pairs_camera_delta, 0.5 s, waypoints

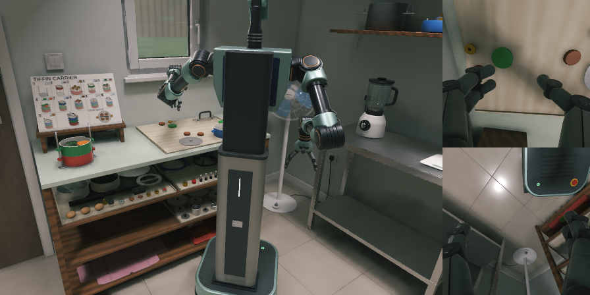R 409 99 1561, -3 93 38, -98 -10 18, 126, tips 0 -75 146, 12 74 147, -12 74 147. L -293 -263 1965, -5 92 40, 54 36 -76, 58, tips 0 38 145, 12 -37 147, -12 -37 146. Base. Camera 1465, 3 -93 -38

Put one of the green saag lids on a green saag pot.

R: position x=+0 y=+0 z=-1 rotation rx=+0.1 ry=+0.0 rz=+0.0 index index_x=+0 index_y=+0 index_z=+0 middle middle_x=+0 middle_y=+0 middle_z=+0 | L: position x=-32 y=+79 z=+62 rotation rx=+0.0 ry=-0.5 rz=-0.2 grip=+16 thumb thumb_x=+0 thumb_y=+8 thumb_z=+0 index index_x=+0 index_y=-8 index_z=+0 middle middle_x=+0 middle_y=-8 middle_z=+0 | base forward=+0 left=+0 turn_left=+0.0
